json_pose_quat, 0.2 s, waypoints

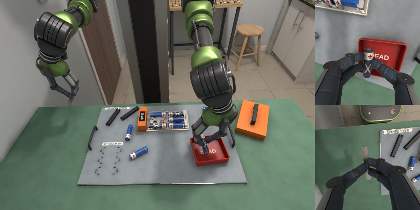R 415 -241 150, 0 9 -100, -1 100 9, 0, tips 0 -8 145, 12 6 146, -12 7 146. L 574 228 75, 3 -25 -97, -11 96 -25, 11, tips 0 15 144, 12 -14 147, -12 -13 147. Base. Camera 923 120 574, -71 -6 -70, -3 100 -6
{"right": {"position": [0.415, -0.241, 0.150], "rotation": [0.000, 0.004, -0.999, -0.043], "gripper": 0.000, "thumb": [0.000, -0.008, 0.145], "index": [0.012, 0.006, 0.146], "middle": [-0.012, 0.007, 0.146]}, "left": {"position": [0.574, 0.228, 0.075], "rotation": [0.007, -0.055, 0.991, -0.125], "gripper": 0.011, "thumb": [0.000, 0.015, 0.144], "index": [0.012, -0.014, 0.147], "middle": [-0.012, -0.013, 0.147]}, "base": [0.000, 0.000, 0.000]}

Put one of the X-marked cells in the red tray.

{"right": {"thumb": [0.000, -0.002, 0.142], "index": [0.012, 0.001, 0.144], "middle": [-0.012, 0.001, 0.144]}, "left": {"position": [0.578, 0.232, 0.075], "rotation": [0.009, -0.073, 0.989, -0.130], "gripper": 0.000, "thumb": [0.000, 0.007, 0.141], "index": [0.012, -0.006, 0.144], "middle": [-0.012, -0.006, 0.144]}}
